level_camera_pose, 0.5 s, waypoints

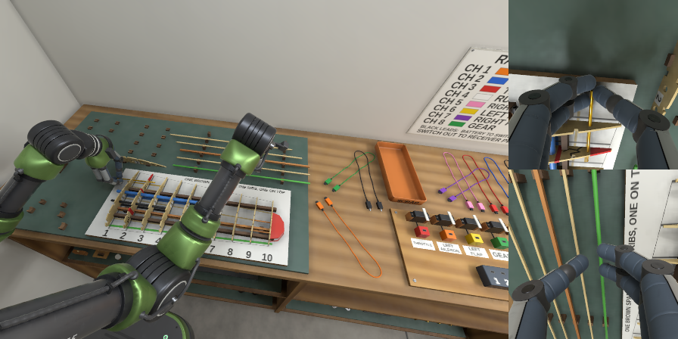R 27 549 458, 2 99 14, -14 14 -98, 9, tips 0 -14 146, 12 12 147, -12 13 147. L -412 601 430, 0 100 0, 13 0 99, 0, tips 0 8 145, 12 -6 145, -12 -9 147. Base. Camera 650, 3 79 62, 100 -4 0
R507637364502599514486514402009t500500500i500500500m500500500 L397650357500600500513500599000t500500500i500500500m500500500 B500500500

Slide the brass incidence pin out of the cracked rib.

R507637364501599514486514402010i500501500 L386650359500600500514500599000t500498499i500499500m500503499 B500499500
